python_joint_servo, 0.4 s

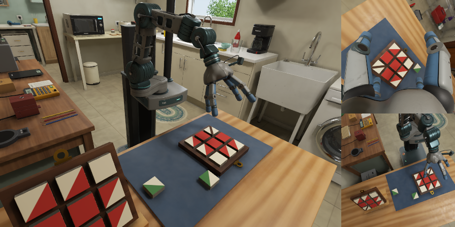R joints 63 -80 5 102 4 38 93, 611 -25 191, 56 11 -82, 19 -98 0, 160, tips 0 -94 158, 94 0 157, 0 94 158, -94 0 158. Torso joints 528. Base. Camera 970 -569 494, -68 52 -51, 58 81 6
arm.servo_j([1.106, -1.404, 0.090, 1.786, 0.077, 0.657, 1.616])
arm.gripper.move(0.160)
arm.move_thumb(0.000, -0.094, 0.158)
arm.move_index(0.094, 0.000, 0.157)
arm.move_middle(0.000, 0.094, 0.158)
arm.move_ring(-0.094, 0.000, 0.158)
torso.move(0.528)
base.move(0.000, 0.000, 0.000)

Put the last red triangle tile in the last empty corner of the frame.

finish()
